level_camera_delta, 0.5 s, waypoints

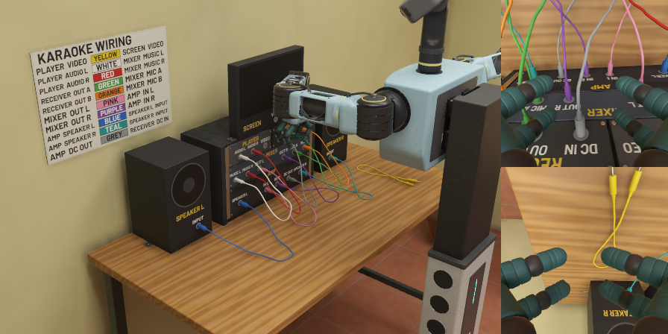R 618 858 2140, -21 96 15, -62 -1 -78, 28, tips 19 -22 109, 19 22 109, -19 22 109, -19 -22 109. L 139 783 1916, -5 100 5, -72 0 -70, 56, tips 19 36 119, 19 -36 119, -19 -36 119, -19 37 119. Base. Camera 1015, 0 41 91, 100 1 0

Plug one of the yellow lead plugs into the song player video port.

R477554530490636495505t500497500i500503500m500502499r500498499 L427494355505515505502t500501500i500499500m500499500r500501500 B500500500
